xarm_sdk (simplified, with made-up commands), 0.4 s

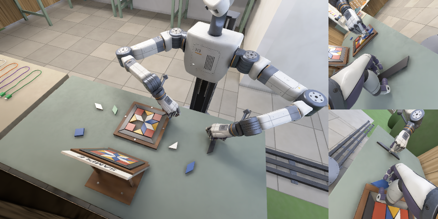R 472 -15 49, 0 1 -100, -4 100 1, 15, tips 17 26 107, 17 66 109, 7 44 63, -10 41 57, -22 42 52. L 450 246 15, 0 0 -100, -12 99 0, 18, tips 17 -24 106, 17 -70 108, 7 -43 74, -10 -40 66, -22 -39 60. Base. Camera 972 234 786, -54 -31 -78, -53 85 3
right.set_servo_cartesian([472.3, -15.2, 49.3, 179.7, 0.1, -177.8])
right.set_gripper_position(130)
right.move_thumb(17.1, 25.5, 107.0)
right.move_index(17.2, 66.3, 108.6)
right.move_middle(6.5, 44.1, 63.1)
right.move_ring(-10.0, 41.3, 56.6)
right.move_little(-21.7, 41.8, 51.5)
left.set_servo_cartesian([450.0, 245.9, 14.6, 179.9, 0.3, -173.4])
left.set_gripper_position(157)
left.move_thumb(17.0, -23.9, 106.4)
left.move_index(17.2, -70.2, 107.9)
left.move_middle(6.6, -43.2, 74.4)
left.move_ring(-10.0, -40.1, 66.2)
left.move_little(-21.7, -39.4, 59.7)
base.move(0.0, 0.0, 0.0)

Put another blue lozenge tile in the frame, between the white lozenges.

right.set_servo_cartesian([524.5, -110.6, 43.3, 180.0, 0.0, -170.5])
right.set_gripper_position(0)
right.move_thumb(17.1, 31.4, 104.3)
right.move_index(18.5, 59.1, 105.5)
right.move_middle(6.5, 45.4, 62.2)
right.move_ring(-10.4, 42.6, 55.9)
right.move_little(-21.4, 41.8, 51.4)
left.set_servo_cartesian([450.2, 246.0, 14.5, 179.8, 0.3, -173.4])
left.set_gripper_position(154)
left.move_thumb(17.0, -23.8, 106.5)
left.move_index(17.3, -70.0, 107.9)
left.move_middle(6.6, -43.3, 74.5)
left.move_ring(-9.8, -40.1, 65.7)
left.move_little(-20.9, -39.5, 59.1)
